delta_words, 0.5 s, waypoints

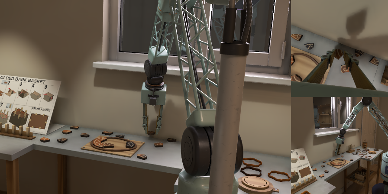R 57 519 1695, 0 96 28, 100 2 -8, 39. Base. Camera 586, 1 21 98, 100 -5 0

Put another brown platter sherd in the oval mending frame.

R left 81 up 12 near 26 tipnear 4 cw 34 tipleft 1 close 4 B500500500
